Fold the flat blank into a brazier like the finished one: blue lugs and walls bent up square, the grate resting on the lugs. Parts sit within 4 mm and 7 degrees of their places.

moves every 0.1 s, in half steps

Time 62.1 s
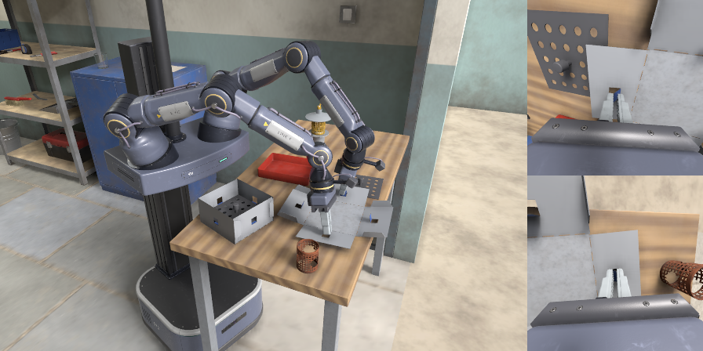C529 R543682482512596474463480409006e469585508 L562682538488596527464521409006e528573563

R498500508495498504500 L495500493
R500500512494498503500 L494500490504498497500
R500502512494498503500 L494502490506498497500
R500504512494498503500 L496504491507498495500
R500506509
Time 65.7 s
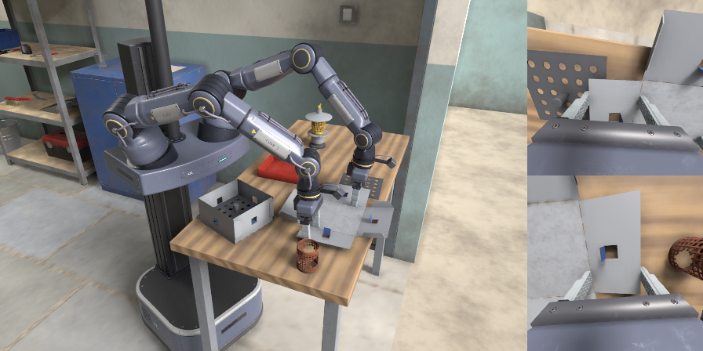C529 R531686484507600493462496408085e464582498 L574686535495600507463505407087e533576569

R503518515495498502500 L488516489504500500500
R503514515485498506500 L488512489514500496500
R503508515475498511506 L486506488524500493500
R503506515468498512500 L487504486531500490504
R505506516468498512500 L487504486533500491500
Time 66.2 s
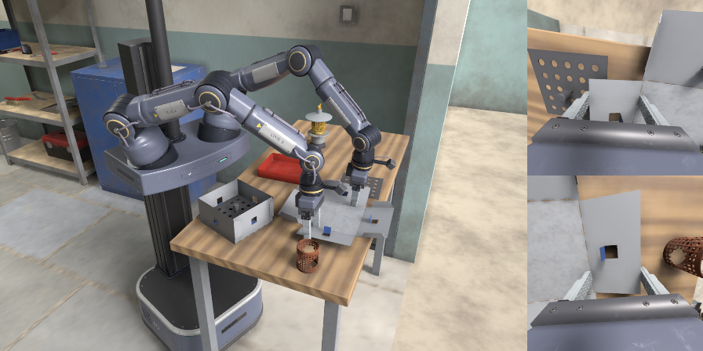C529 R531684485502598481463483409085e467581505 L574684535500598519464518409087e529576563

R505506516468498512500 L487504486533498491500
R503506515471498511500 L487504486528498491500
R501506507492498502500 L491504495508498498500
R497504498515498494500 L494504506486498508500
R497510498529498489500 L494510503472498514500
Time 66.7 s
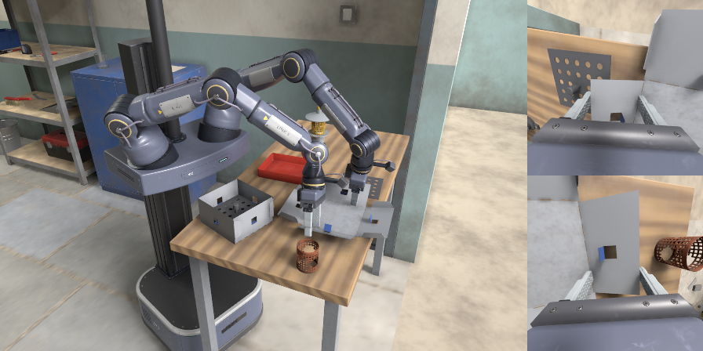C529 R532682485497595468463469412082e469581512 L574682535504595532465531412082e526577558

R497512501533498486490 L493510501467500514490
R496512503533500486460 L494510499468500512460
R500510504529500489460 L491514495471500511460
R500508504518500492460 L490520492480500507460
R504508514508498498460 L488524489494498503460
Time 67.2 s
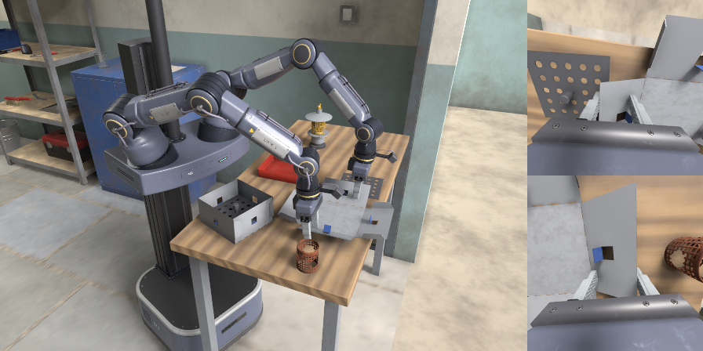C529 R531684483508600495462498408065e463580496 L574682536494600504462501407050e533573573

R505514516502498501460 L486526488503498504460
R505518519499496502460 L485524485503498502460
R507508524498496503460 L482510479503498502500
R509494533496496503460 L479492472
R515484547496494503490 L473480458
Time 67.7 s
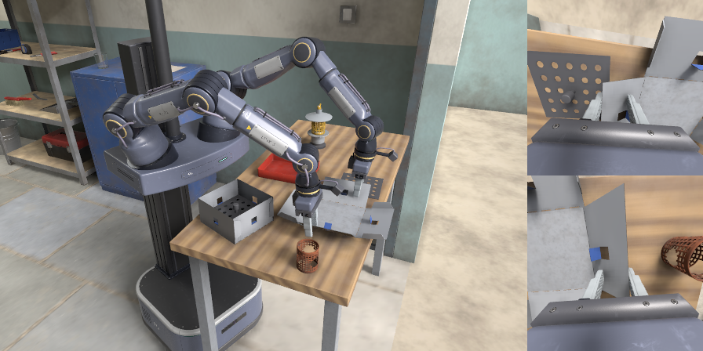C529 R531680483509600497461501408041e461578496 L575681536493600502462499408042e533572573

R520484559498494503490 L466478442502498501462
R516500553498496503490 L464492437
R513498539496498503490 L472504452
R509492530 L477512467503496502500
R506492522 L480518482
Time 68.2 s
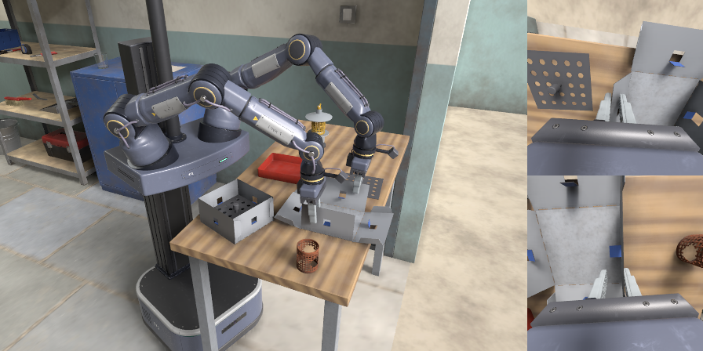C529 R534677493508600496462500407028e464576502 L571673525493600502461499408014e529569569

hold
L491530504507496499500
L494532510
R506492515504496497515 L495532509507496499515
hold
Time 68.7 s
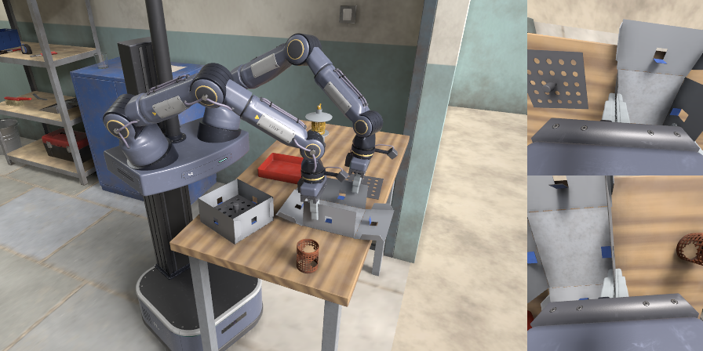C529 R535677493507600494460497408001e465576504 L569672522493600501461498408001e529569568

R506494515
hold
hold
hold
R496490503501498498540 L497488501501498498540
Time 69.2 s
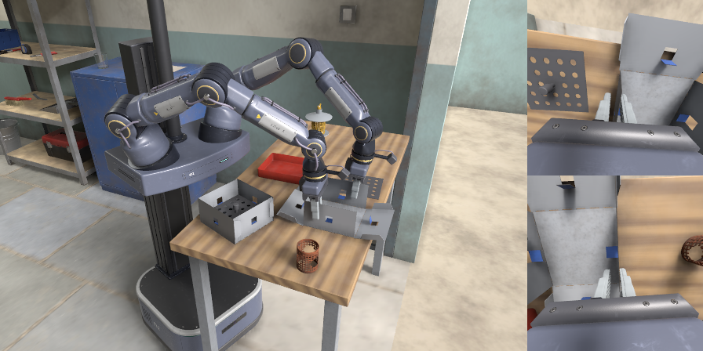C529 R536676495508600496462499407016e465576504 L569676524492600503462500407016e529571567

R495468502501498498540 L497466501501498498540
R489444503500500500540 L503442499501498498540
R474428506500500500540e470450492 L520424493500500500540
R461428513502504501540 L532426488500504500540
R462456518503528502538 L532454484498528499526
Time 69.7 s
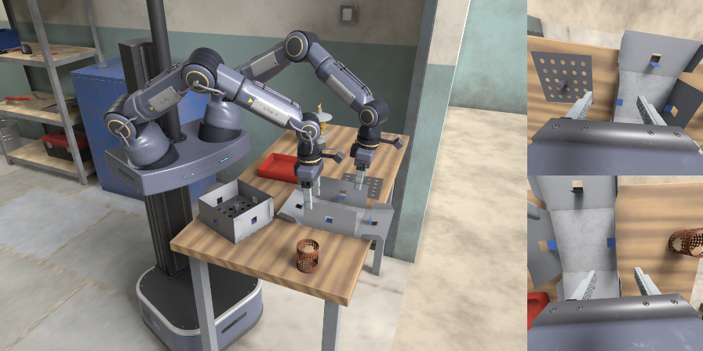C529 R531662497508600496462500408076e458564503 L573662522493600504462501407088e527566569

R469486522506554506500 L525486480496554495500
R479502525508566507500 L518502476494566494500
R484500528506568506500 L512500470494568494500
R487500532506568506500 L506500469494568494500
R490502531507568504500 L505502471492568493500
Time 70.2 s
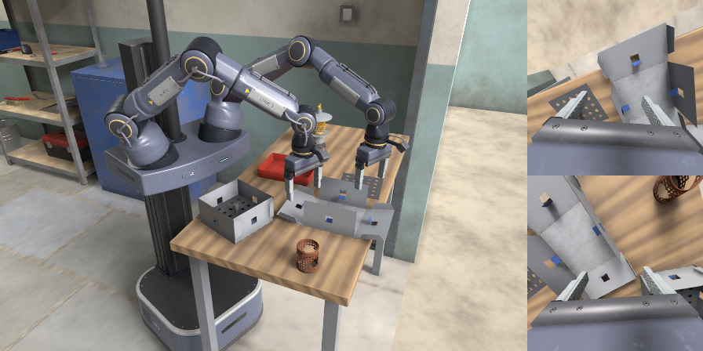C529 R526660504502600499417501444100e458560510 L578660515498600501418499443100e529571567

R491512525507566504500 L505512478492566493500
R490522517508568507500 L505522482494568494500
R489528512508568507500 L506528490494568494500
R487530507507568504500 L507528492492570493500
R487530507507566504500 L506528494492568493500
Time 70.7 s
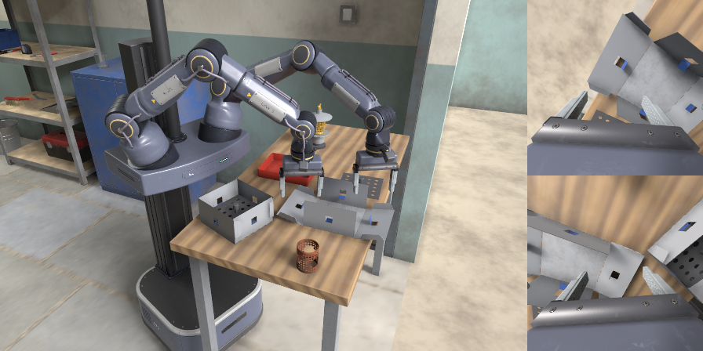C529 R524666508499600506400498503100e461562514 L581666511502600494400502503100e533575569

R487530507507564504500 L507530495494564494500
R487530507505546503500 L508530493496546495500
R489530508502524501500 L508530493497524496500
R485538510 L509536491
R483542509500502500500 L510542490500502500500
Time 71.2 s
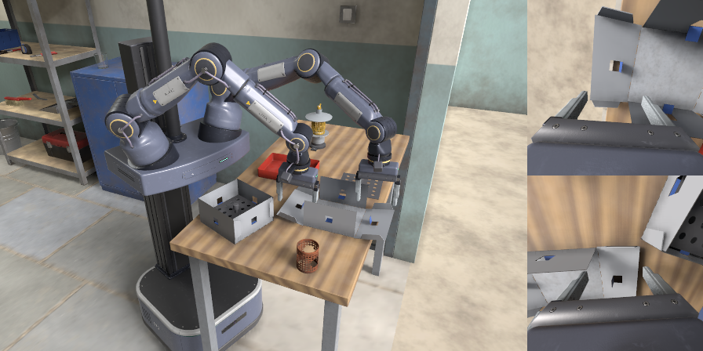C529 R521675510499600510407495537100e463565516 L584675509502599490407506537100e536583569

R487528507 L506530494
R494508503
R497498501
hold
L498498499
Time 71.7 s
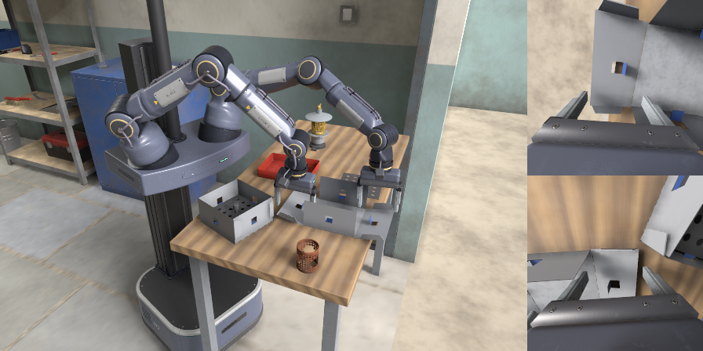C529 R520679511499600510407495537100e464567516 L585679508502599490407506537100e537587568

hold
R497498501502502501500 L497498494500502500500
R498498503502506501500 L496496482500506500500
R498500503500508500500 L497498477500508500500
R497500501
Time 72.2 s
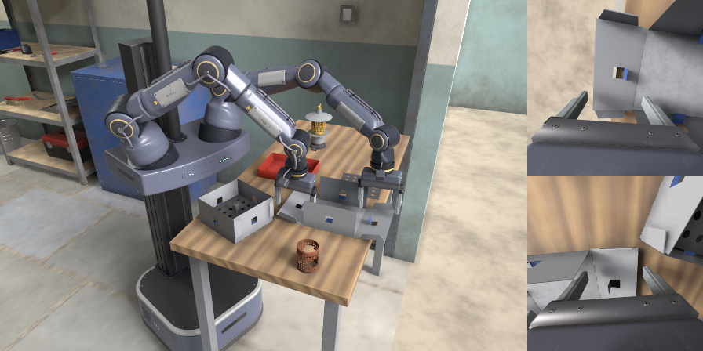C529 R520679512499599510409495541100e464567516 L585679505501599490409505541100e536589566

hold
hold
hold
R497516498 L497516501
R496534500 L496536503
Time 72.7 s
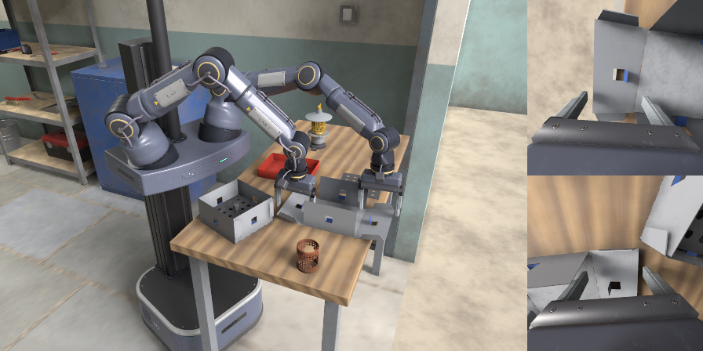C529 R520681511499599510409495541100e465568516 L585681505501599490409505541100e536591565

R497540501 L496542503499500502500
R500532500501500498481 L496530503499500502482
R504518497 L489516503
R507518495 L485516506
L489516503
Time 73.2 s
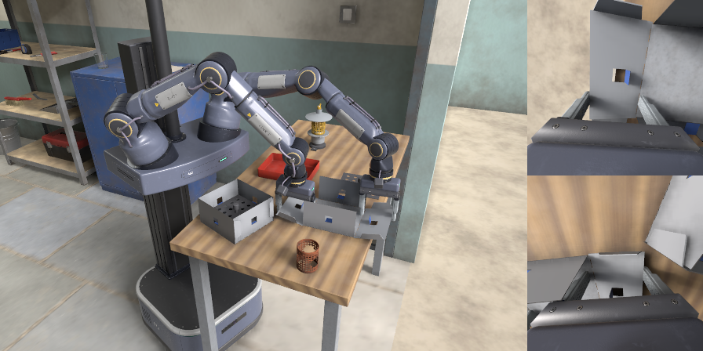C529 R520685511500600509409497541090e466571515 L585685506502599489409506540086e537594565

R506516497
hold
R513516493503502504500 L483516502500502500500
R513512493507502513500 L483512502496502491505e503472515
R513506493511502525500 L484508500491502479500e499448522
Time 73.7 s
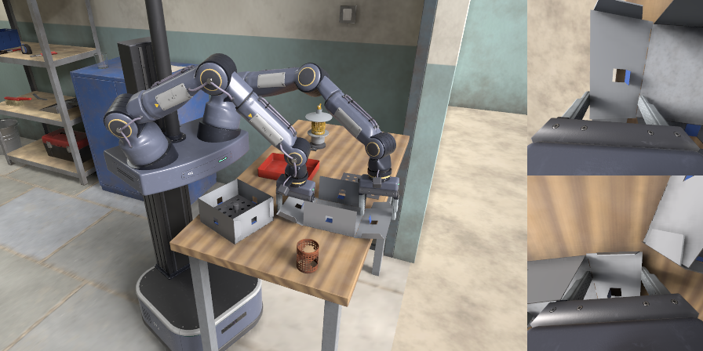C529 R520685511495599512409491540088e467572515 L585685506507599487409512540086e537592566

R513504493515502531500 L481506501487502474500
R515506494514504528504 L481506501489502475500
R515506494514504528500 L480506503489502475500
R512506495513504526500 L479508500489504478500
R503504499504504505500 L489506496498504499500
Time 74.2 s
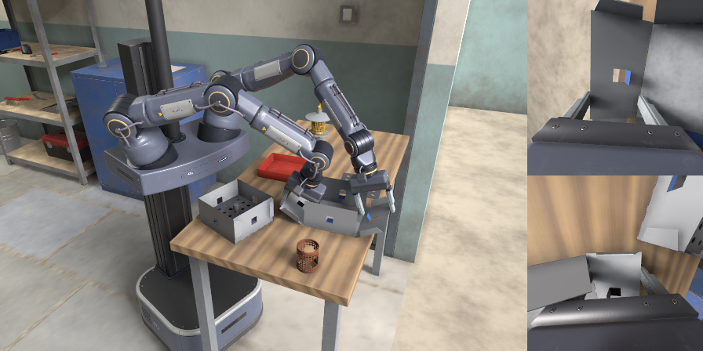C529 R521682511472594521414466537085e471586513 L585682506529593478414536537084e533577568

R495504504494504483500 L497504494509504521500
R494510503488504473500 L497510496513502530500
R497510501484502466490 L496510500514502533490
R497510501486500467460 L495510502513500530460
R500508500487500470460 L492508502512500527460
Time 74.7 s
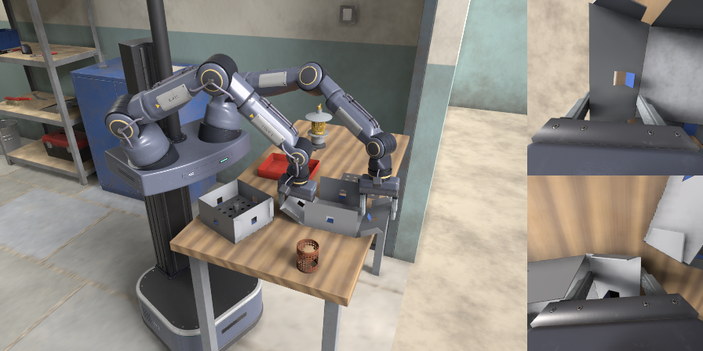C529 R520685511498599511409494541081e466572515 L585685505502599489409506541081e537591567

R498504499492500482460 L493504501508500518460
R497502501497500494460
R498508499499502502460 L491504500501502503460
R501514498502502505460 L487514502500502500460
R507504495503504506490 L482510504501502498490
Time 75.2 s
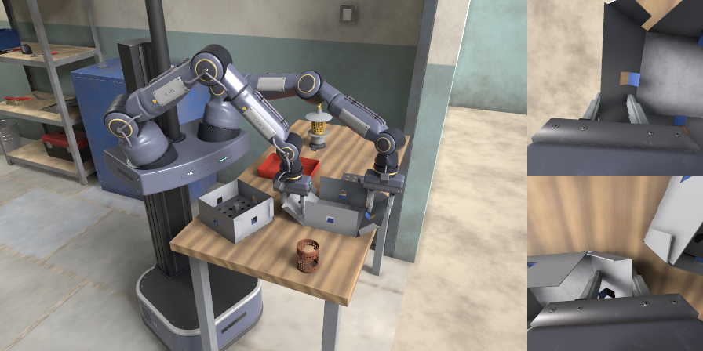C529 R520682511507600507408504539048e464566516 L585681505495600491408499539042e537598564

R514488492504504509490 L476498507501504498490
R528480486502504508490 L465492513501504498490
R538482480503504506490 L457492515500504496490
R535492483503504506490 L453484519499502497468
R537484484501504503460 L453488519499502497500
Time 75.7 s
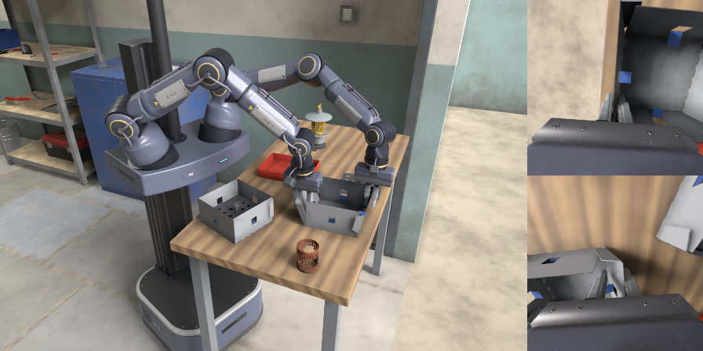C529 R527677508505600508408501540029e465568515 L578676508495600492408499540009e537585569

R526490487501502503500 L467496514
R514494492503502504500 L476498505499504497500
R500500496502502505500 L489498503498504495500
hold
hold
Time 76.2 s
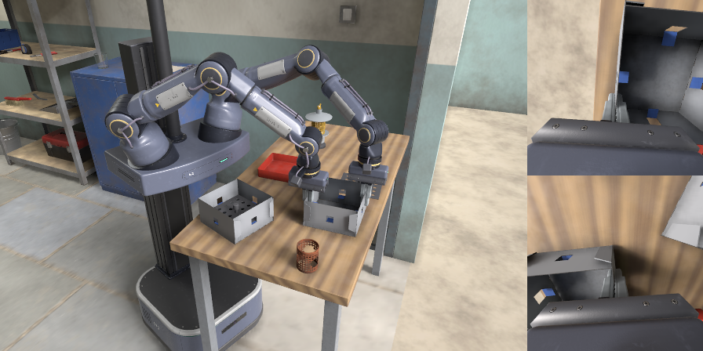C529 R530676507503600509408499540001e466571515 L574676510498600491408502540001e536579572

R500500496501504503515 L492498502500504500515
hold
hold
hold
hold
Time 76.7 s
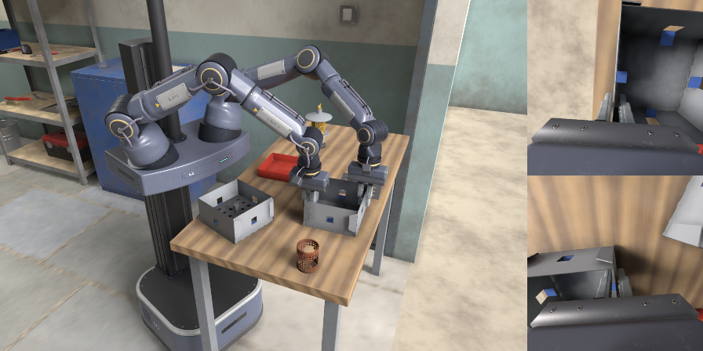C529 R531676507502600509409499540015e466571515 L574676510497600491409501540016e536579572

R497500498 L497496501499502497500
R497494498500500500524 L499494502501500498534
R497468498 L499470502
R496442495 L498442508
R489430491 L499426527
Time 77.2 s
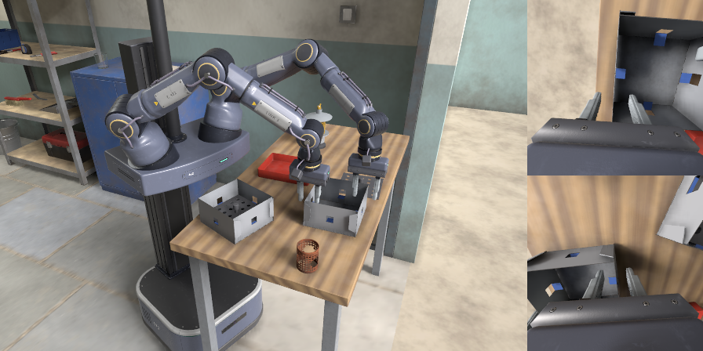C529 R531670506502600509409498541040e465568515 L574670511498600491409502541050e535575573

R481434485 L500428550
R465446476497500501500 L500452578503498499500
R450460467495500502500 L498480598505496498500
R441472462495500502500 L499496609505496498500
R441478458 L500500607504496500500
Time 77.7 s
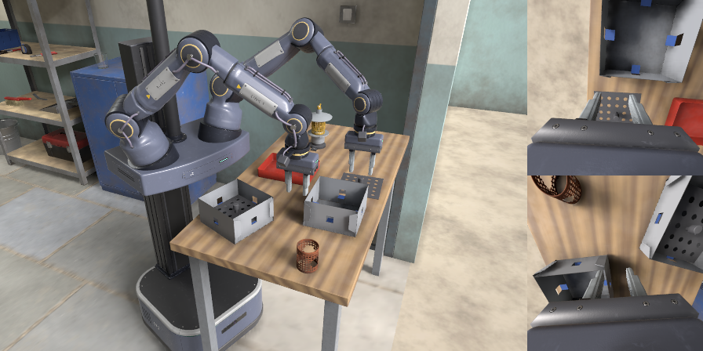C529 R520656498502600506409499541040e456556513 L575660535499600494408501539050e532561588

R444480453497500501500e464470473 L508512605504496500500
R449480448495500502500e468476475 L517524597505496498500
R452482446495500502500 L524544580507496499500
R455482445495500502500 L525558558
R461482446 L517558535504498500500
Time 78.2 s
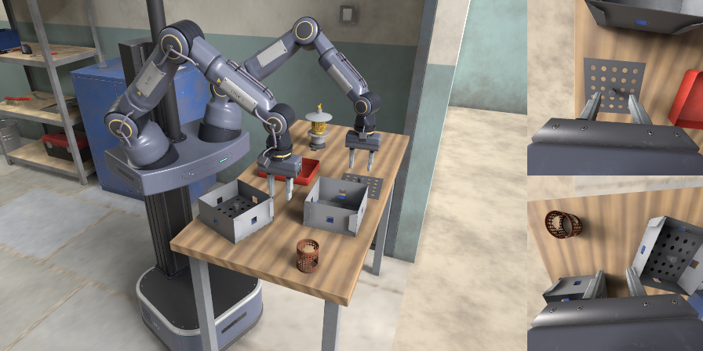C529 R507651484501600502409500541040e447549507 L580670555499600498407500536050e534562598

R468484455497500501500 L508546518504498497500
R478492474497500501500 L502524505
hold
R497498501
hold
R498498499
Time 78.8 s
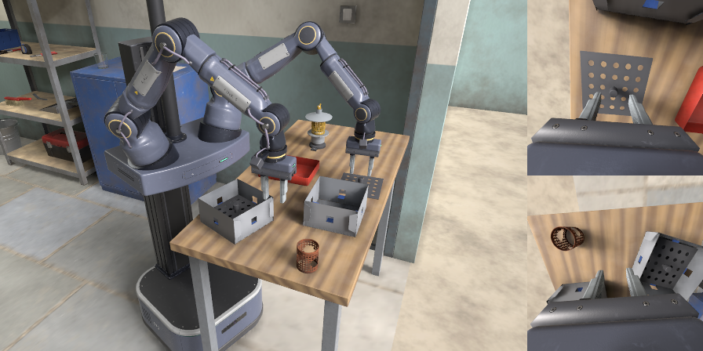C529 R504650479500600501409500541040e444547506 L581675557500600500406500535050e537565597

hold
hold
L497498498
hold
L498498499
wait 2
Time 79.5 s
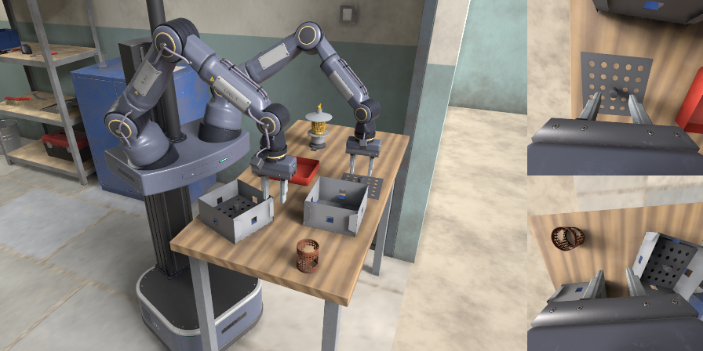C529 R504650479500600501409500541040e444547506 L581675557500600500406500535050e537565597

L500520500
L501540498
L500542500
L499528502
L499512502500500500500
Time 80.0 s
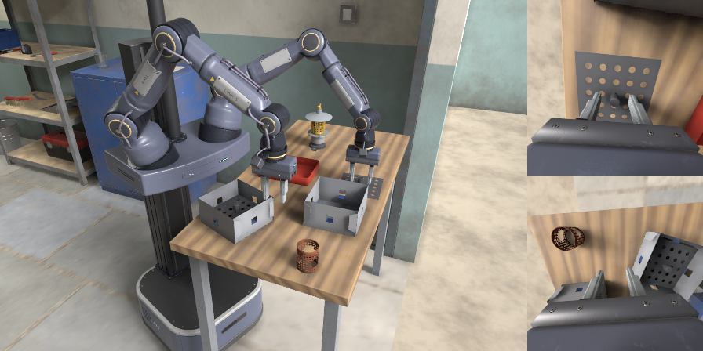C529 R504650479500600501409500541040e444547506 L582683556500600500406500535050e539570596

L497504501
hold
L497498501500500500460
L497496501500500500460
L497496501500500500460
hold
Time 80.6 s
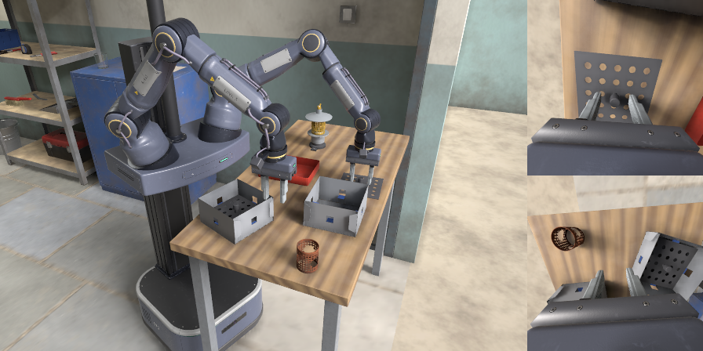C529 R504650479500600501409500541040e444547506 L582684557499600500406500535046e539571596

L497498501500500500460
L498498499500500500469
hold
hold
L497496501
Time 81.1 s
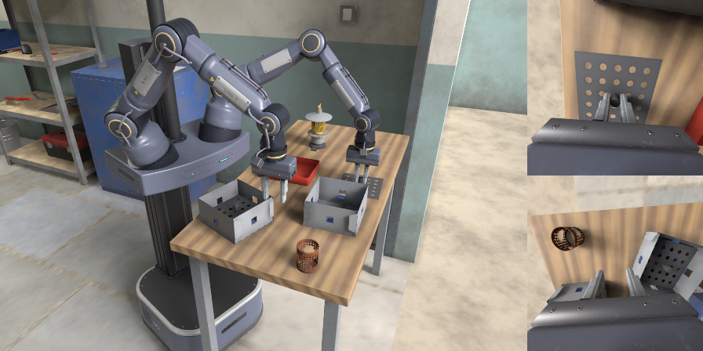C529 R504650479500600501409500541040e444547506 L582684556499600500406500535017e539571596

L497480501
L497456498
L493428492
L490410485
L479408468
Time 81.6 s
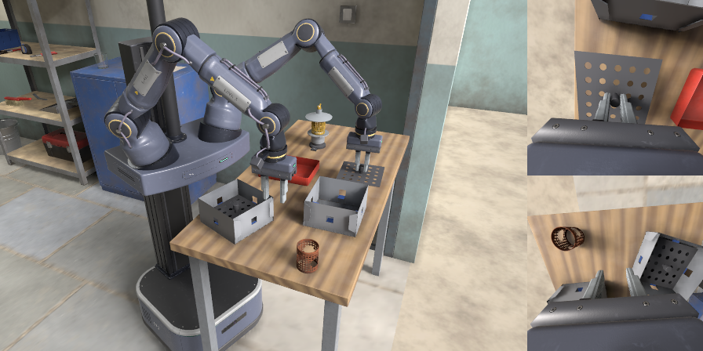C529 R504650479500600501409500541040e444547506 L580668554500600500406500535017e535563597

L467418452500502500500
L456442435
L449462423
L445480417500502500500
L443490413
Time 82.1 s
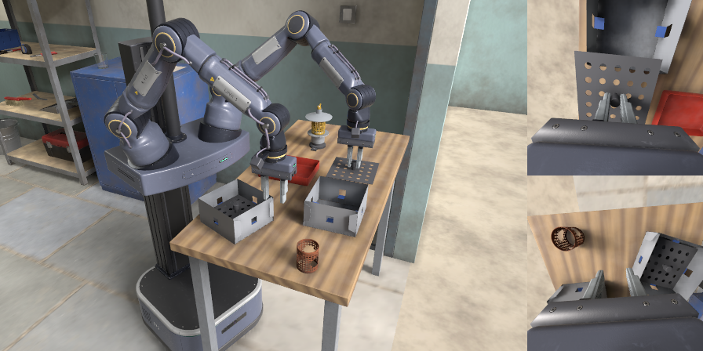C529 R504650479500600501409500541040e444547506 L568657535499600500407499537017e529556590

L444496412500502500500
L445498414e494514449
L444500416
L447500422498502499500
L460500441
